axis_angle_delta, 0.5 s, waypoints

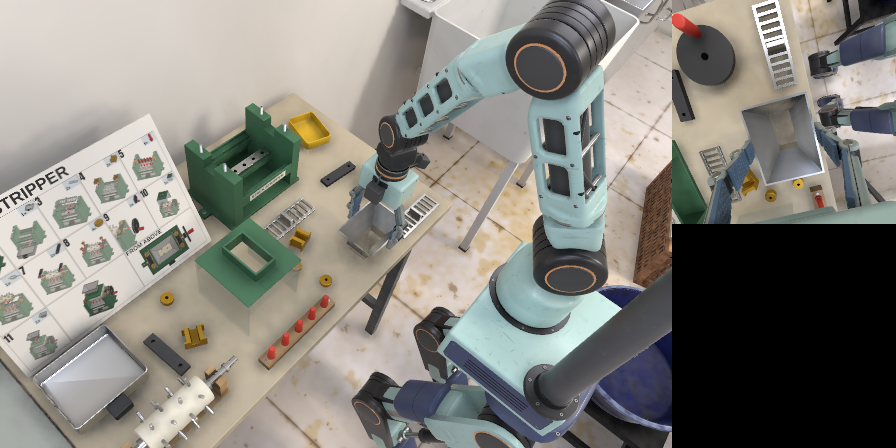R 362 7 837, 0 1 -100, -100 0 0, 94. Base. Camera 69 656 1749, 31 -52 -80, -75 -65 13

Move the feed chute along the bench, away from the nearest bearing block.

position: -0.1 0.0 -1.2; gripper: 8.4
base: 0.0 0.0 0.0
